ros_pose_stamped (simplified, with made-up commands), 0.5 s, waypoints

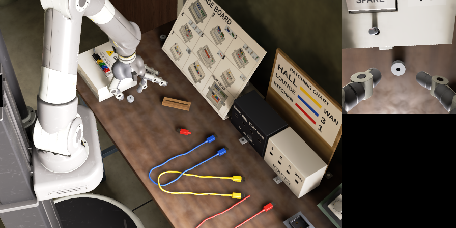R 302 319 52, 0 0 -100, 96 26 0, 52, tips 0 -39 176, 30 121 160, 0 36 178, -30 124 157. Camera 188 -936 1521, 13 60 -79, 98 -20 0
pose: {position: {x: 0.3023, y: 0.3191, z: 0.0521}, orientation: {x: 0.607, y: 0.795, z: -0.001, w: 0.002}}
gripper: {position: 0.0521}
thumb: {thumb_x: 0.0000, thumb_y: -0.0391, thumb_z: 0.1763}
index: {index_x: 0.0303, index_y: 0.1214, index_z: 0.1599}
middle: {middle_x: 0.0000, middle_y: 0.0363, middle_z: 0.1783}
ring: {ring_x: -0.0303, ring_y: 0.1244, ring_z: 0.1571}

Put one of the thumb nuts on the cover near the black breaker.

pose: {position: {x: 0.3019, y: 0.3184, z: 0.0280}, orientation: {x: 0.609, y: 0.794, z: 0.000, w: 0.001}}
gripper: {position: 0.0277}
thumb: {thumb_x: 0.0000, thumb_y: -0.0256, thumb_z: 0.1763}
index: {index_x: 0.0303, index_y: 0.1251, index_z: 0.1563}
middle: {middle_x: 0.0000, middle_y: 0.0233, middle_z: 0.1783}
ring: {ring_x: -0.0303, ring_y: 0.1244, ring_z: 0.1570}
